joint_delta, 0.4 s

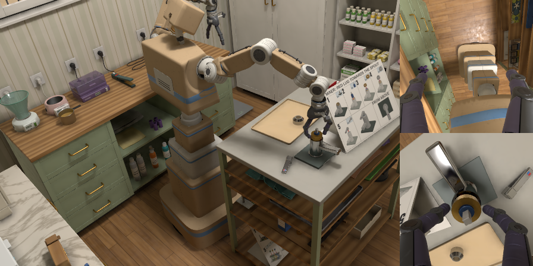R joints -27 131 -57 67 4 58 -42, 208 -747 977, -1 0 -100, -91 40 1, 54, tips 0 -35 146, 0 35 147. L joints 145 12 -102 98 -84 51 -97, 322 128 1147, 0 0 -100, 0 -100 0, 126, tips 0 75 146, 0 -74 147. Torso joints 476. Base. Camera -876 -1662 2035, 39 71 -58, 81 -56 -14

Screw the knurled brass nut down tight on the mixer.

R445510422484724483106499t500501500i500500500 B500500500
